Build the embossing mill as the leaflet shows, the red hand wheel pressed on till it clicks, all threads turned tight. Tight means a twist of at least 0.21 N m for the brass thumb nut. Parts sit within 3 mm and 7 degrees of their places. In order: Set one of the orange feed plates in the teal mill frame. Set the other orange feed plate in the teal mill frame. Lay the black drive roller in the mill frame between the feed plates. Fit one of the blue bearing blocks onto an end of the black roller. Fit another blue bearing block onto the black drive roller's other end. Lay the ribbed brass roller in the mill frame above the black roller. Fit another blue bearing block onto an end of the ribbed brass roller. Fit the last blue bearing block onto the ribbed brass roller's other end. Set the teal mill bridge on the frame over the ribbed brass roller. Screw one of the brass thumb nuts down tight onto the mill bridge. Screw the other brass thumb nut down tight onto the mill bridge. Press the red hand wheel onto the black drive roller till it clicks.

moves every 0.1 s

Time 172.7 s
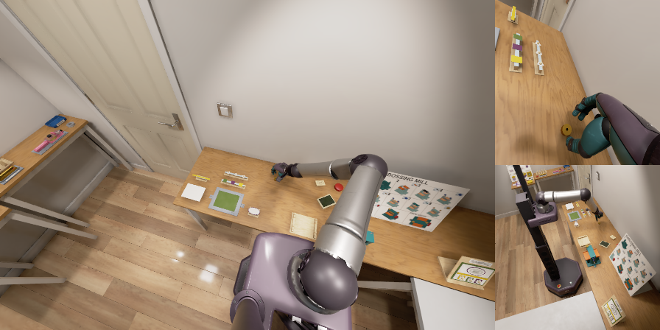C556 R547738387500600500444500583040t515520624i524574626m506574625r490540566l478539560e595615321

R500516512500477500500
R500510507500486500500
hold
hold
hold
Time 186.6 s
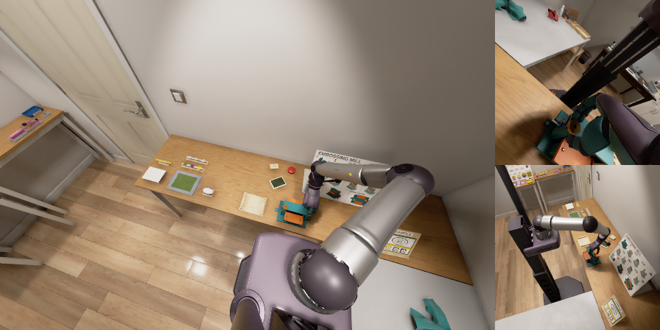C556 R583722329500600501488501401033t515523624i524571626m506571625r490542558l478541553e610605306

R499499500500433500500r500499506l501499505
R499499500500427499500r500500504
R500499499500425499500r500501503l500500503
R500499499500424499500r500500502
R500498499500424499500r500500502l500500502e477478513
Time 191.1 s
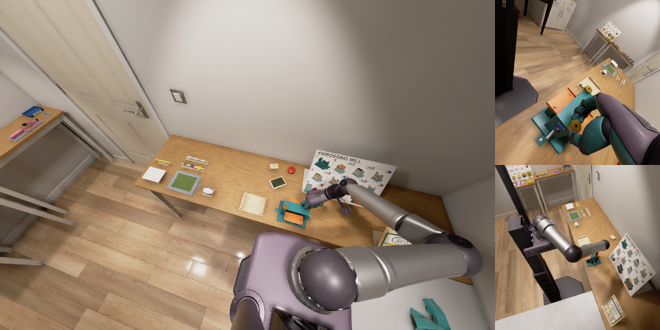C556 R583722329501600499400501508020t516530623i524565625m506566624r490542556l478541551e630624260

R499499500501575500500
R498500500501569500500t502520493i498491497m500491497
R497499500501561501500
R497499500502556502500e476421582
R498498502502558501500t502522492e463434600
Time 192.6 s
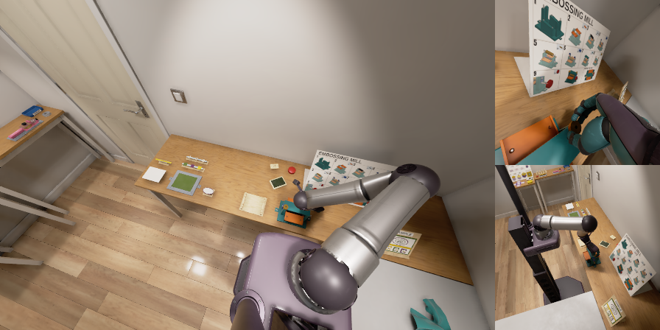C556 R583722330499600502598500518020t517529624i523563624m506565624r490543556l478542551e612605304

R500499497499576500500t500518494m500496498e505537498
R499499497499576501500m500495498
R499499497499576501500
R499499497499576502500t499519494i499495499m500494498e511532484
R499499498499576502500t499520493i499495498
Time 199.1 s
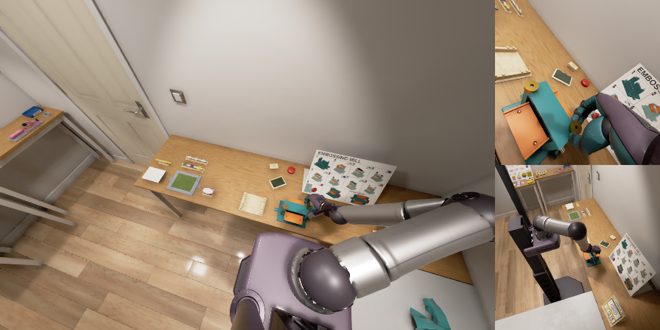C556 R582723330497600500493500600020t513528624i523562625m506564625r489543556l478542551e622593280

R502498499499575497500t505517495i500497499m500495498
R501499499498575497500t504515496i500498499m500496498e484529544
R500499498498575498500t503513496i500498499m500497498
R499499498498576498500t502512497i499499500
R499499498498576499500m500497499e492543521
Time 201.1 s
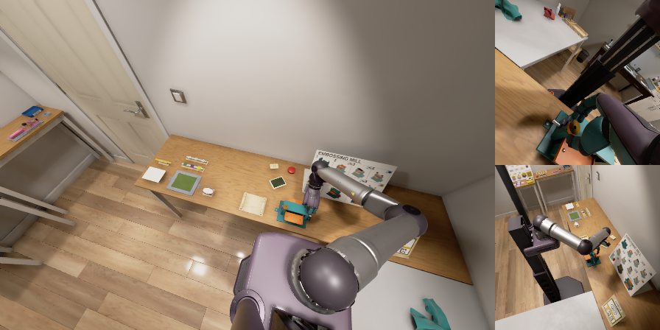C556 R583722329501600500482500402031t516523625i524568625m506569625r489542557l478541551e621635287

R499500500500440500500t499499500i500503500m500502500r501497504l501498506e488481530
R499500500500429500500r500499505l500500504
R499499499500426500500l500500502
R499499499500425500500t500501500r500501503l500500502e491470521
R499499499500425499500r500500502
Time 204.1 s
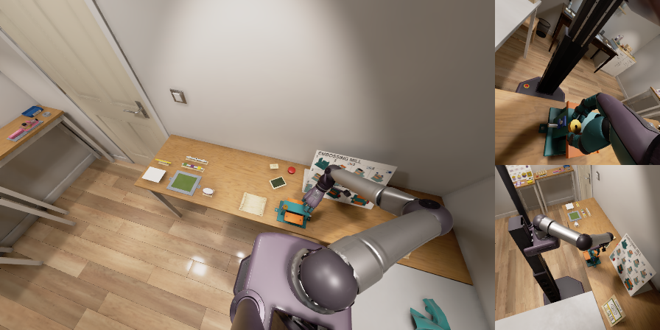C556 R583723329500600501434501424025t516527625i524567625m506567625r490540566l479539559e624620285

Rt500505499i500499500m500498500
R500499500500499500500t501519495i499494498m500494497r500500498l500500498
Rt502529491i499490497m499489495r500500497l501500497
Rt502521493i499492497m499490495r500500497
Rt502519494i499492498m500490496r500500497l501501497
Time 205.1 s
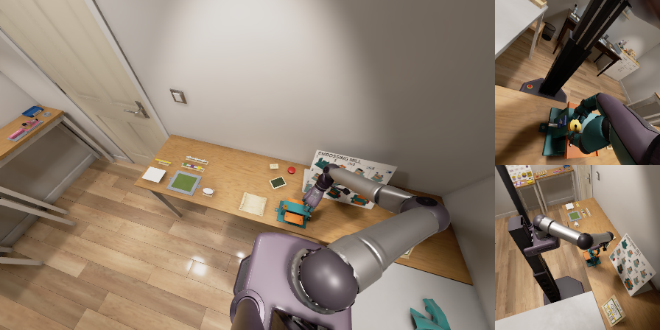C556 R583723329500600500437500422020t515530624i524564624m506565625r490540560l479540554e623620286

Ri499496499l500501498
R498499499t501514496i499495499r500501498
Rt501512497i499496499m500494498r500501499l500501499
Rt501514496i499495499l500501499
Rt501516495m500493497r500501499
R498499499500501500500r499501499
R498499499500518500500i499495498r499501499
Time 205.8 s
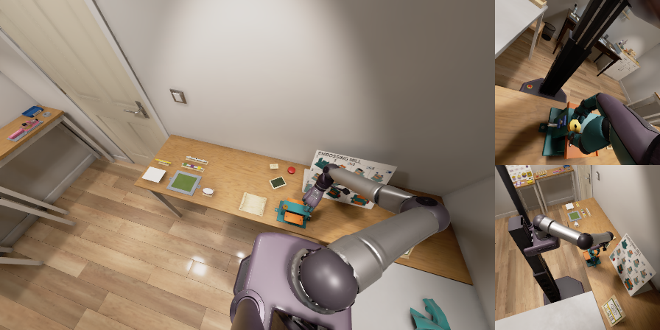C556 R583723329500600500436500423021t516529624i523565625m507565625r490542556l478542551e623620286

R498499499500541500500e514506464
R499499498500561500500
R499499498500572500500t500517495i499494498r500501500
R499498498500575501500t501519494m499492497
R499498499500576501500i499493498e513489433
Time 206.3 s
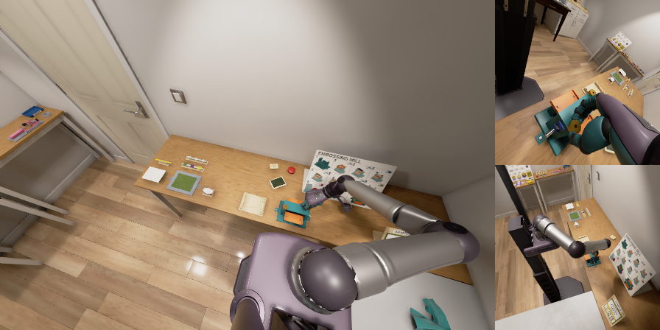C556 R583723329501600499400501493020t515529624i523564624m506565625r490543556l478542551e629620269

R499498499501577501500
R498499499501577501500t502519494m500491497
R498499499501574500500
R497498500501570501500
R497498500501568501500e477432570
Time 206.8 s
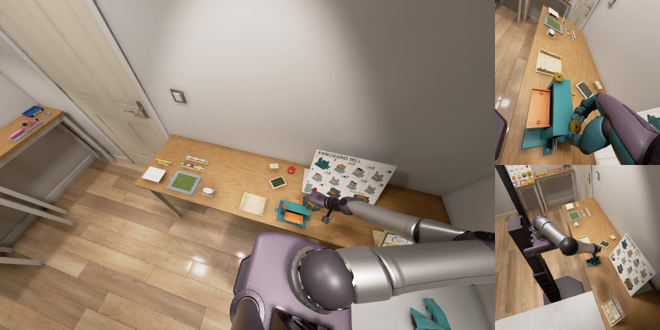C556 R582723330500600498440501580020t514529624i523563624m506565625r490543556l478542551e630606260

R498497501502570501500
R500497501501574500500t504520494i500496499m500493497e468470581
R501498500500576498500t506520495i500499500
R502498499499577497500t507519495m500495498e479513556
R501499498499576497500t506518495i499500500
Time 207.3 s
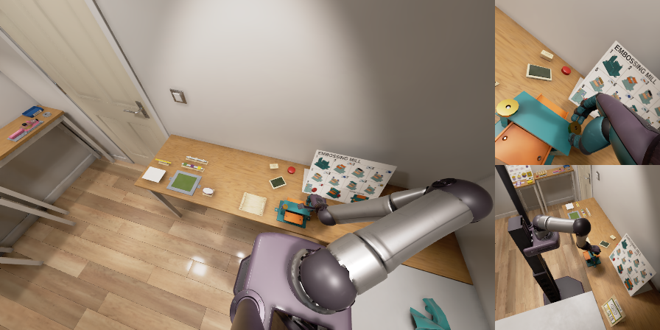C556 R582723330497600501525500597021t513527625i523562624m506564625r490543556l478542551e620595287

R501499497499576498500t505517495
R500499497499576498500t504516496m500496498e489541531
R500499497498576499500i500499500m500495498
R499499498498576499500t503516496i500498500m500494498e494546516
R499499498498576499500t503516495i500496499
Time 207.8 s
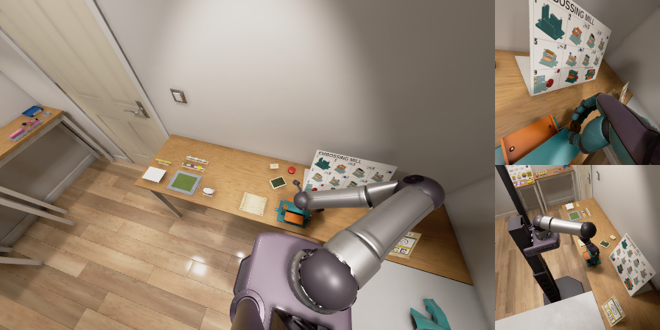C556 R583723330499600501598501518021t515529624i523564625m506565625r490543556l478542551e617609298

R499499498499577499500t503515496e499545503
R499499498499577500500t502514496i499496499
R499499498499577500500t502513496e503540491
R499499498499576501500
R499499498499576501500
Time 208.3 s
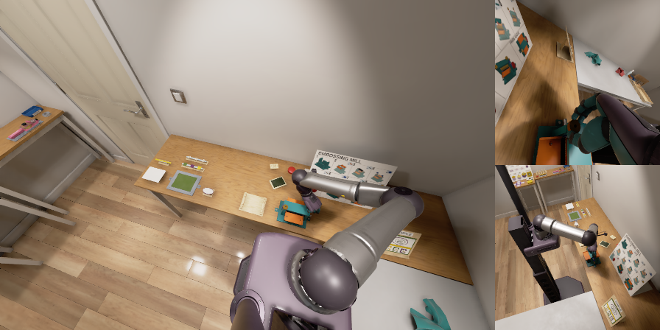C556 R583723329500600501565501424021t517530624i523565625m506565625r490543556l478542551e617626297

R499499498499576501500t500513496e509532475
R499499499499576501500
R499499499500565500500t499507498i500497499m500497499
R499498499500544500500t500501500i500499500m500499500
R499498499500524500500t500498500i500502500m500502500
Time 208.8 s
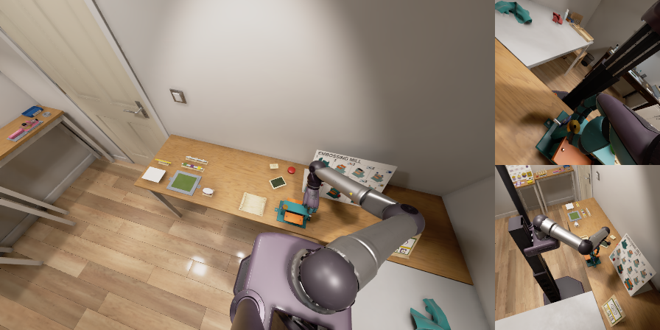C556 R582723329501600500487500401022t517528625i524565625m506565625r490543556l478542551e620636287

R499499499500511501500t500497500i500505500m500504500
R500499499500495500500t500495500i500507500m500506500r500499502l500499501e499502501
R500500499501470500500t499495500i500505500r500497503l500498504e494494515
R499500499501447500500t499497500i500502500r500499503l501497504
R499500499500432500500t499499500r500499506l501499505
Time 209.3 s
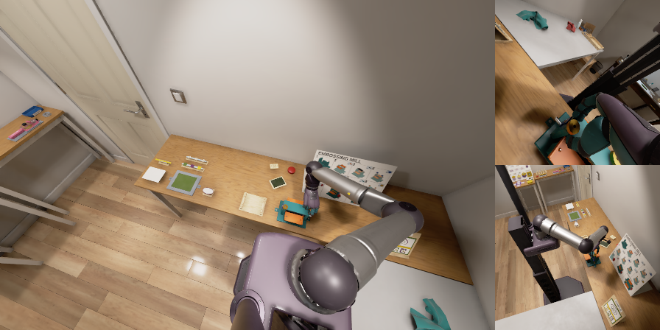C556 R582723329500600501503501400035t516522625i524572625m507571625r490541559l478540554e620635289

R499499499500426499500t499500500e489473529
R499499499500425499500r500499504l501500503
R499499499500425499500r500500502l500500502
R499499499500425499500r500500502l500500502e496464513
R499499499499425499500
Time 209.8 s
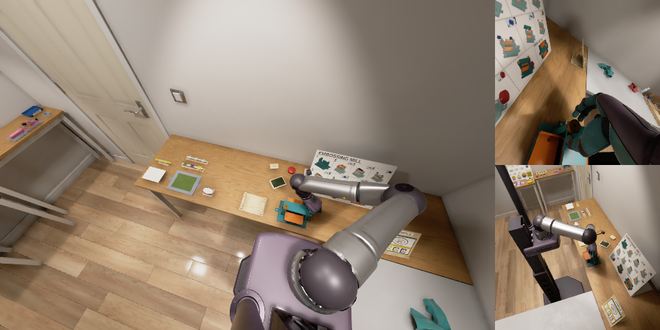C556 R583723329500600501591501459035t516522625i524572625m507571625r490540565l478539559e617622298

R499499499499424500500e500462501
R499499499499424500500
R499499498500425500500
R499499498500425500500e505455485
R499499498501425500500
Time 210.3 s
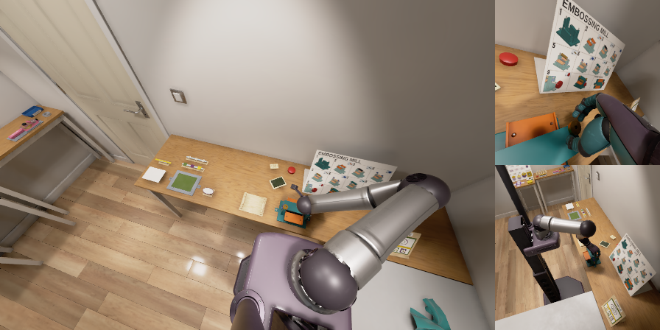C556 R583723330500600500587500549035t516522625i524572625m506571625r490540566l478539559e617606297

R499499497501425500500e510461470
R499499497501424500500
R499499496500424500500e515472456
R500499496500424500500e521485444
R501500495500427500500e529508427
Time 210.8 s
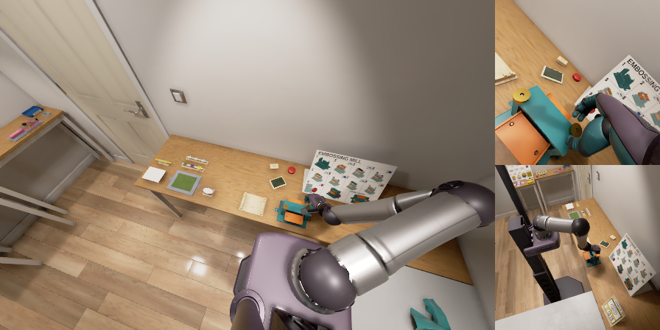C556 R581722330499600500492499600035t516522625i524572625m506571625r490540566l478539559e621593284

R503501495500432500500
R507502495499437498500e531556409
R510501497500437498500e521565430
R509499500500433499500e511561463
R505497502501429501500
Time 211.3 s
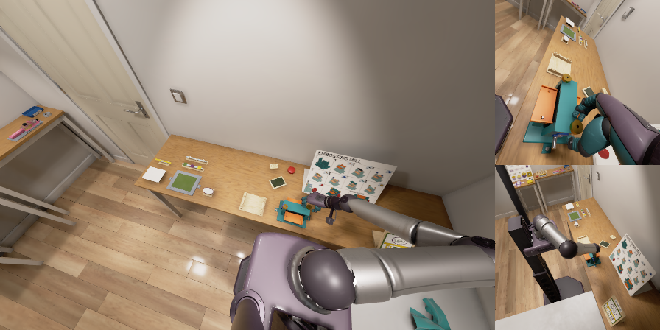C556 R582724329502600499416502554035t516522625i524572625m506571625r490540566l478539559e631610258

R501496503500426502500
R500497503500425502500
R499498502499425502500t499504500i500497501m500496500e487516562
R499498502499425501500i500496501
R499498502499427501500i500499500m500498500e479503565
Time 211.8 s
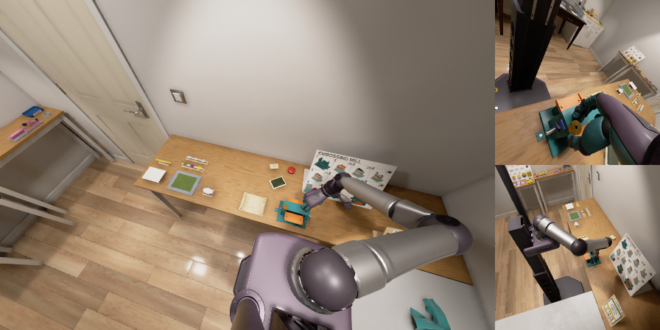C556 R583723329501600501406501465029t515525625i524569626m506568625r490540566l478539559e628620273

R499498502499442500500t501514497i499494498m500493498r500500499l501500499
R499498502499463500500t500503499i500497499m500498499r500500501l501500500
R498498501499482500500t501515495i499491498m499493497r500500499l500500499
Rt501527490i499487496m499488495r500500497l500500497
Rt502534486i498485495m499485494
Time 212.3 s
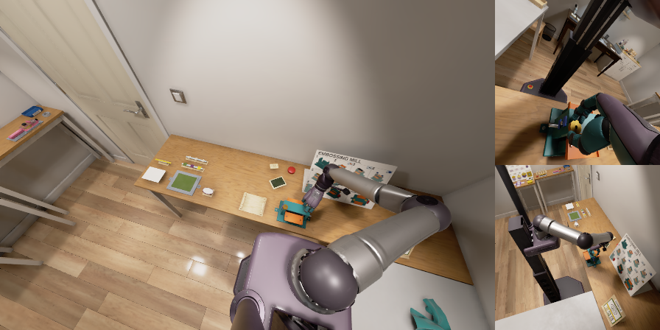C556 R583723329501600500437501422019t517530624i524562624m506565624r490540563l479539557e623619287

Rt501532487r500500497
Rt501530487i498488496r500500497l501501498
Rt500527490i498489497m500487495l501501498
Rt499523492i499491498m501489496r500500497l501501498
Rt498519493i499493498m501491497l500500498
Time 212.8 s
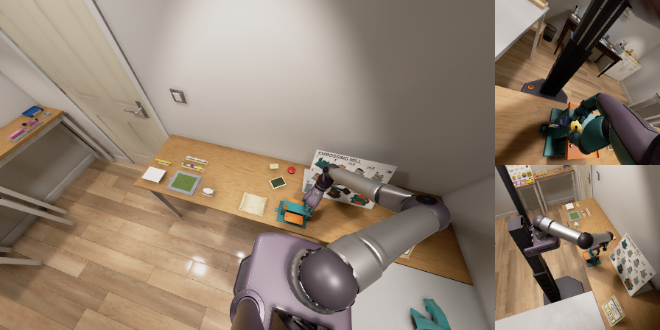C556 R583723329501600500438501422019t517530624i524562625m506565625r490540559l479541554e623619287

R497499501500509501500t498514496i499496499m500494498r500501497l500500498
R497499500500530501500t497510497i499498499m500495498l500500498e510506476
R497499500501551500500t497509497m500496498l500501498
R497499500501567500500i500498499r500501499
R498499501501573500500t499511497m500495498e519499433
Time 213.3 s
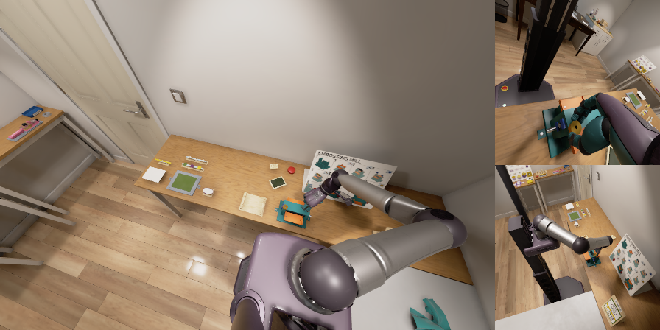C556 R583723329501600500412501453021t515528624i523562624m507565625r490541557l478541551e627620277

R498499501501575501500t501517495i499495499m499492498r500501499
R499499501501575501500t502522493i499493498m499490496r499501499
R499499501501575501500
R499499501501573501500i499492498m500489496
R498499501501570501500t501519494i498493498m500490497r500501500
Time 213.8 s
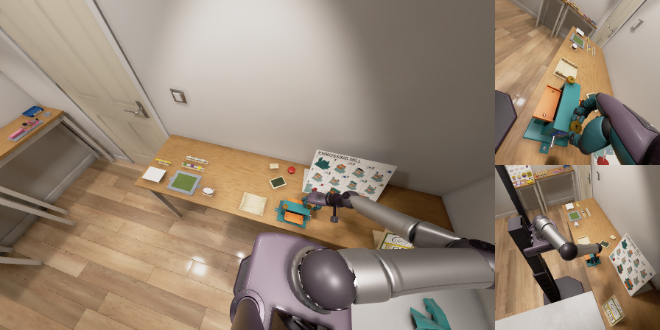C556 R582723329501600499414501551019t515530624i524562624m506565625r490542556l478541551e631613257

R498498501501568501500
R499498502501569501500t501517495i499495498m499491497e476440573
R500498502501571500500t501516496i499496499m500492498
R502498501501573499500t502514496i500498499m500493497e472481574
R503499500500574497500t503514496i500499500m500495498e477503562
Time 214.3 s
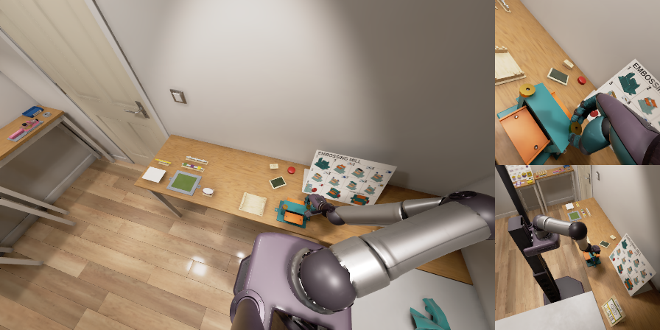C556 R581723330497600500492500600020t513527624i523560624m506564625r490543556l478541551e623594279

R503499499499574497500t503512497i500501500m500496498
R502499497498571497500t502509498m500497499e487529540
R501499496498552498500t499503500i500499500m500499500
R500500496498531498500t498499500i500499500m500501500
Rt498497500i500501500m500502500
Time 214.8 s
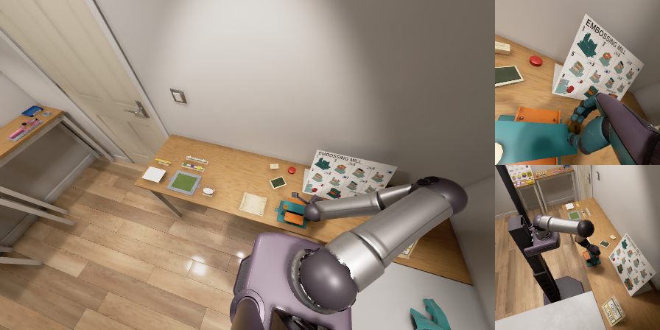C556 R583722329499600501570500572023t514526625i524563625m507566626r490543556l478541551e619602292

R499500497499505499500t501508499i499499500m500496499r500497510l501498509
R499500498500503500500t503523493i498491497m499489496r500497508l501498507
Rt505534487i497483495m499483493r500499503l500500503
R499500499500503500500t504533486i497482493m499483492r500500497l500500498
R499500500500503500500t504525491i498485495m499487495l501500498
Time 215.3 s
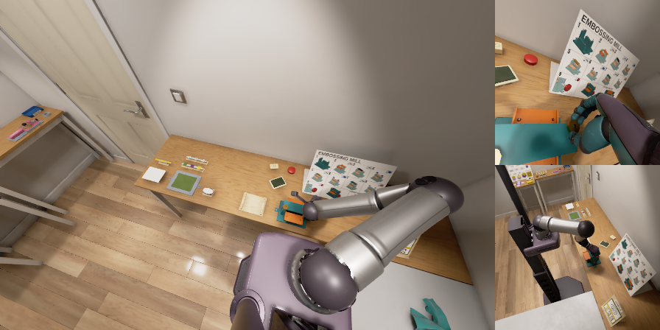C556 R583723329500600500573500568019t513530624i524565625m506564625r490540561l479540556e619603293

R499500500500503500500r500500497l501501498
R499500500500503500500m500488495l501501498
R499500499500503500500r500501497l500500498
R499500499500503500500l500500498
Rt505527490i497485495m500487495r500501498l500500498
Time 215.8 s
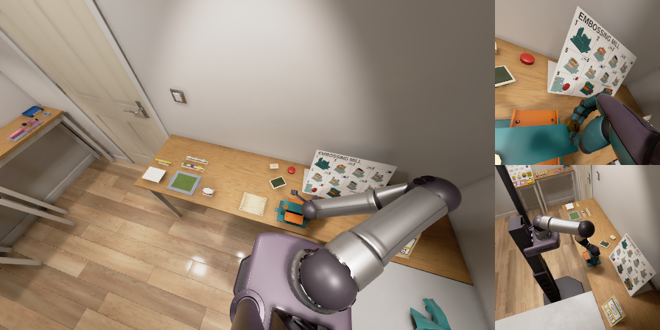C556 R583723329500600500576500565019t513530624i525564625m506564625r490541558l479540553e618604294

Rt506530488i496483494m499485494r500501498l500501498
Rt507533485i496481493m499484492
Rt507535485m499483492r500501499l500501499
Ri497480493
hold
R499500499500506500500
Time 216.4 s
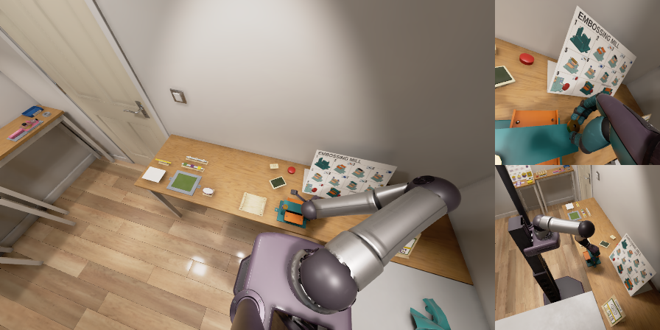C556 R582723329500600500576500565019t512531624i524564625m505564625r490542556l478542551e618604294

R499500500500516500500
R499500500500525500500
R499500500500531500500e498521507
R499500500500533500500t509534484i496480492
R499500500500534500500
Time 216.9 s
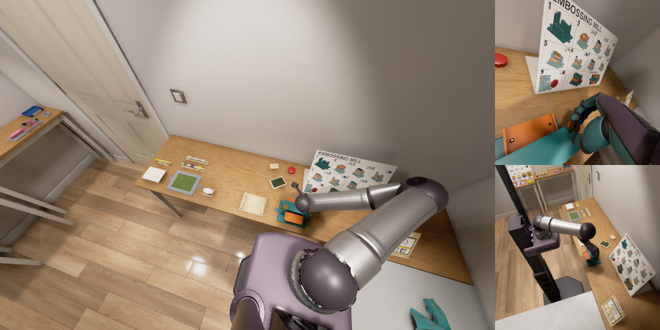C556 R582722329500600500594500535018t511531624i524564625m505564625r490542556l478542551e618609296

R499500500500534500500
R499500500500534500500t511534485e498522504
R499500500500534500500
R500500500500534500500
R500501500500534500500
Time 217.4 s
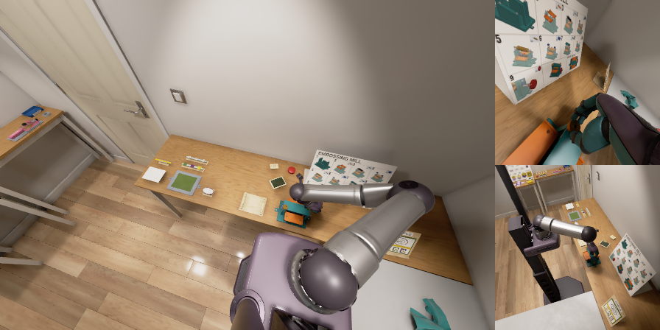C556 R582722330499600501600501490018t511531624i524563625m506565625r490542556l478542551e617617298

R500501499500534500500e499523499
R500502499500535500500
R499504499499535500500t506527487i498486495m500482492
R500504499499535500500t507528487i498486495
R500504499499534500500
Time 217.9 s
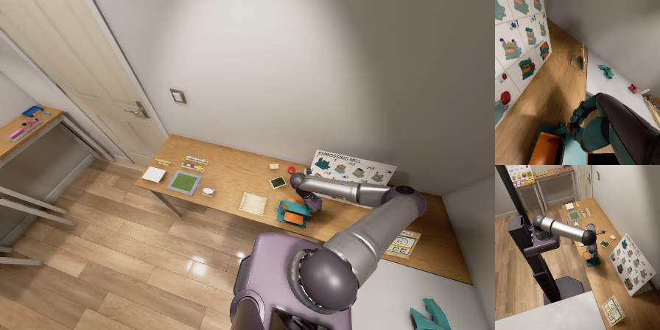C556 R583722330500600501585500447008t509538622i524558624m507564625r490542556l478542551e617624297

R499504498500529500500e501517495
Re501514495
R498503498500510501500t510526489i497490496m498483493
Rt510524489i497491496m498484493
Rt510523490
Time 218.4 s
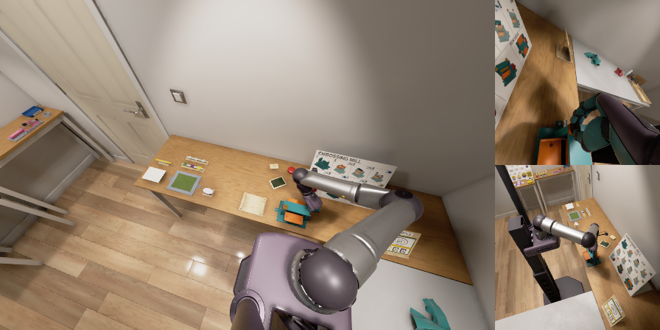C556 R583722330500600500572500431008t507538622i524557624m507564625r490542556l478542551e617628295

Rt510522491i498492497m499485494
Rt510521491
Rt510521492
Rt510520492i498493497m498486494
R498502498t509514495i498496498m498489496r500500502l500499501
R498501498t508503500i499501500m499494498r500498506l501498506
R498498498t508495502i500505501m500498500l501498505
R498496498t508493502i500505501r500499507l501499506
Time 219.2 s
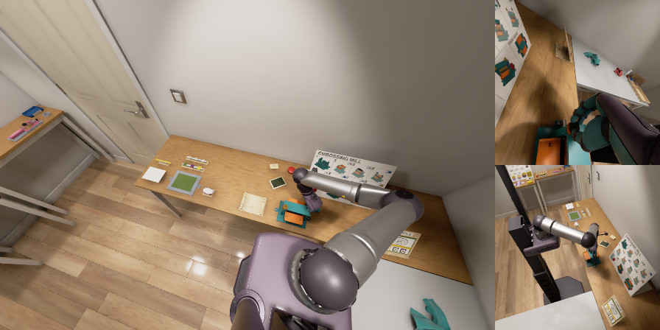C556 R583721330500600500572500430010t510536623i524559624m506564625r490541561l479540555e617628295

R499494499t507493502i500505502e500492502
R500492499t504488501i500509501m500504500r500500502l500500502e500488503
R500489499t501488500i500510500m500509499r500500501l500500501
R500488499t498492500m500509500l500500501
R499490499t498497500m500505500
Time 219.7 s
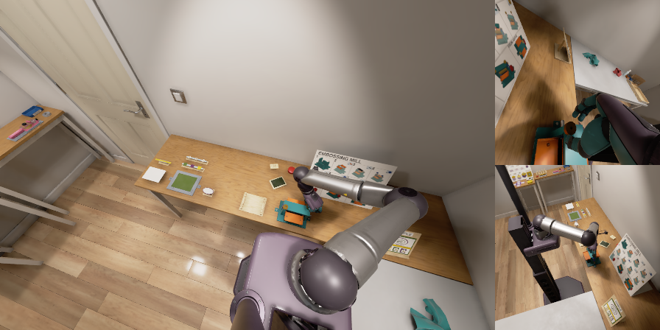C556 R583718330500600500572501430036t516521624i524572625m506572625r490540565l479539559e618624296

R500492499
hold
hold
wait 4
R500500500
hold
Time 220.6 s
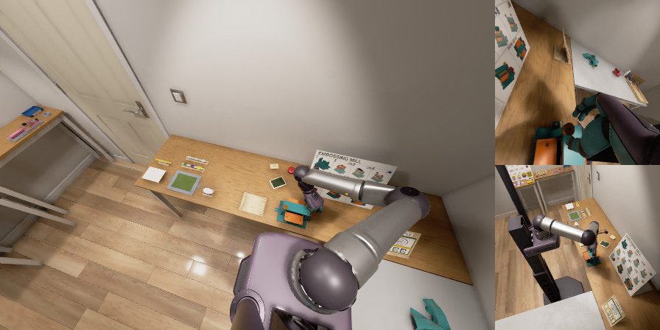C556 R583716330500600500571500430037t515521624i524572625m506573625r490540566l479539559e618623296

hold
hold
R499504499500478499500
R499508498501456499500
R498511498500438499500
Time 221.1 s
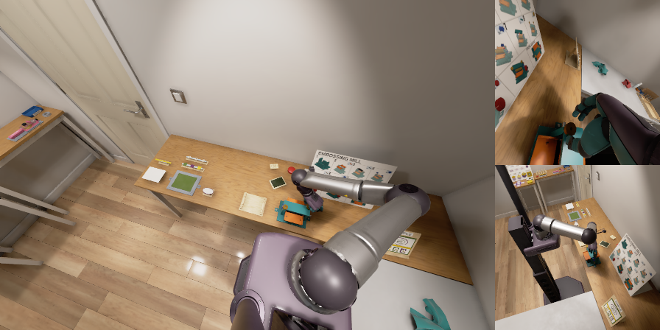C556 R583718330500600501587500451037t515521624i524572625m506573625r490540566l479539559e617621297

R499512497500431500500e498475503
R499512497500429500500e500472499
R499512497500429500500e503471494
R499508497500429500500e504466490
R499504497500430500500e505463485
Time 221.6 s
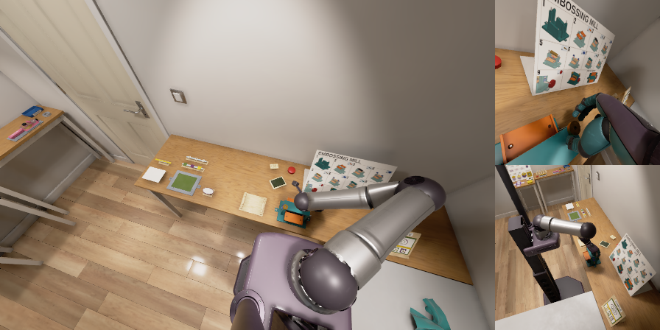C556 R583723330500600500590500543037t515521624i524572625m506573625r490540566l479539559e617610297

R499501497500431500500e506461480
R499499497501431500500
R499499498501431500500
R500499497500434500500e511472465
R501500496500452500500
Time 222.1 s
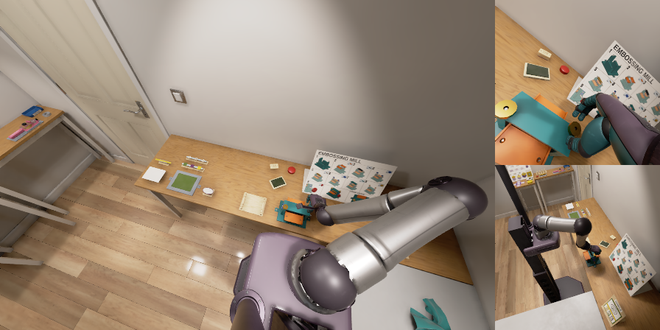C556 R582723330500600501520499598037t515521624i524572625m506573625r490540566l479539559e619595289

R502500495t500507500i500495500m500494500
Rt500513500i500489500m500488500
R501499499500499500500t500513500i500489500m500488500
R500499500500502500500t500503499i500498499m500499499
R500500499500503500500t501515494i498495497m500494496r500500499l500500499
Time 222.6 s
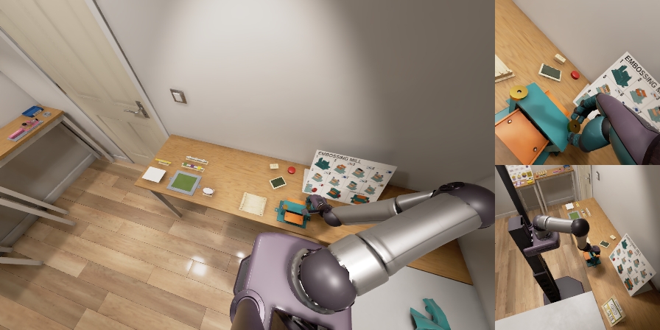C556 R583723329500600500506500600023t515528625i524565625m506566626r490540566l479539559e621593284

R500500499500503500500t503529488i498489496m499488494r500500497l500500497
R500499499500503500500t504535485i498484495m499484493l501500497
R500499500500504500500t503533486i498484495r500500497
Rt503533485i497483494m500483492r500500497l501501498
Rt503530487i497485495m500485493l500500498
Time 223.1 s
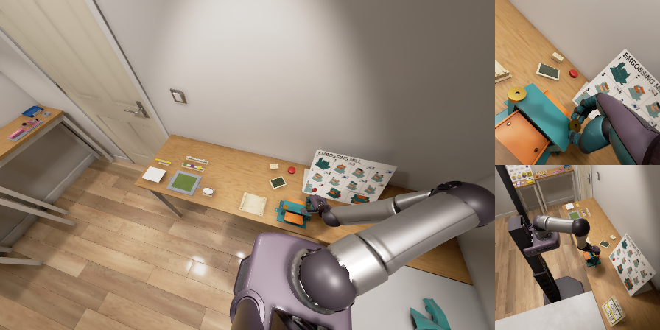C556 R583723329499600500510500600019t516531624i524564625m506565625r491540561l479540555e621594285

Rt503533485i497484495m499483493r500500497l500500498
Rt503534485l500500498
Ri497484494r499501497l500501498
Rl500501498
hold
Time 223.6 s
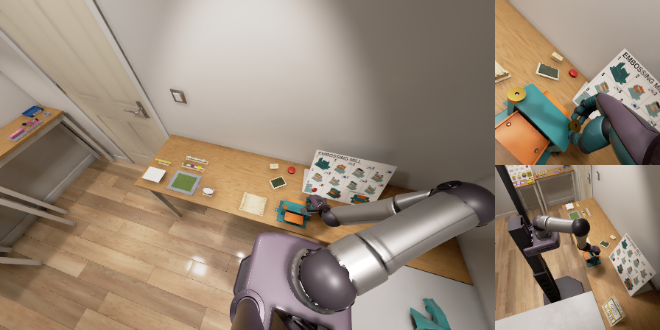C556 R583723329499600500510500599019t516531624i524564625m505564625r490541558l479541552e621594285

R500499500500507500500
R500499500500517500500m501485493r500501499l500501499
R500499501500528500500
R499499501500534500500e494514518
R499499501500536499500
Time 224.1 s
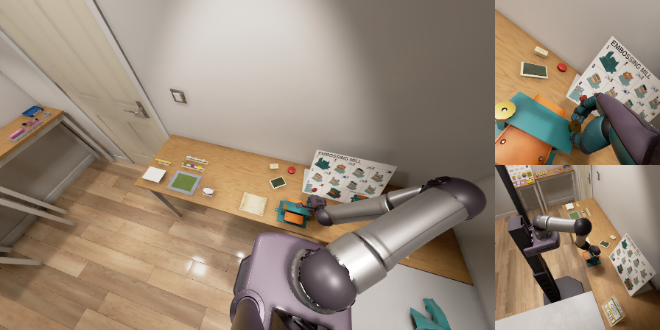C556 R582723329499600500537500593018t511531624i524562624m507565625r490542556l478542551e620596289

R500499500500537499500
R501499500500531499500t511534485i497487496m499483493r500501499
R501499499500521499500
Rt516534485m498482492
hold
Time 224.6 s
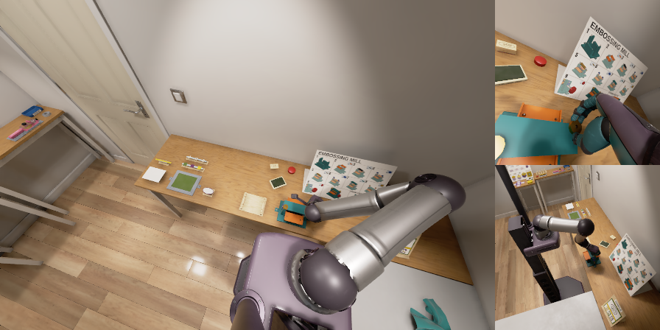C556 R582723329500600501564500576017t507531623i524562625m506566625r490543556l478542551e618601294

hold
Rt517534485i497487495
hold
Rt518534484
R501499499500503500500
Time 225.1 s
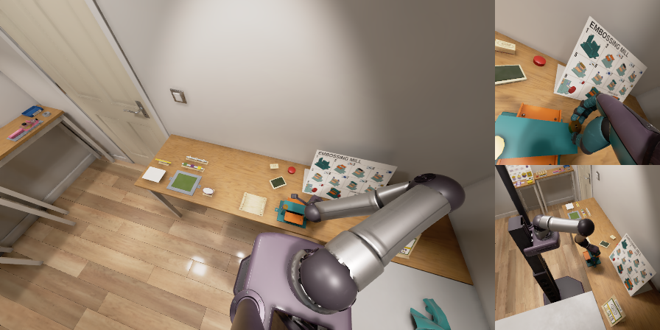C556 R582723329500600501565500576018t509531624i524562625m505565625r490543556l478542551e618601294

R501499499500510500500
R501499499500517500500
R501499499500516500500t517535484i497485494e500509503
R501499499500511500500
hold
